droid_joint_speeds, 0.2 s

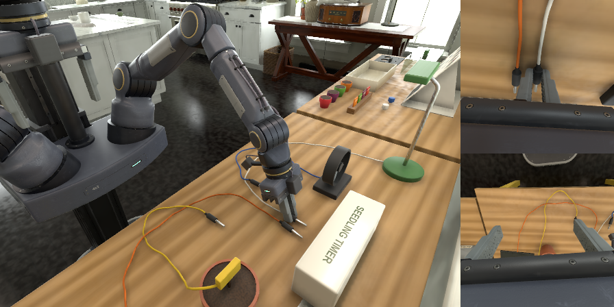R joints -18 6 16 92 -18 93 34, 354 -131 349, 0 0 -100, 0 100 0, 110. L joints -5 58 -3 71 -30 34 19, 666 162 15, 35 -2 -94, 7 100 0, 13. Torso joints 524. Base. Camera 833 -281 529, -51 64 -58, 80 60 -3

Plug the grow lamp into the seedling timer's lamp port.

[0.00, 0.00, 0.00, 0.00, 0.00, 0.00, 0.00, 0.00, -0.04, -0.09, 0.02, -0.02, 0.03, 0.12, -0.01, 1.00, 0.000, 0.000, 0.000, 0.00]
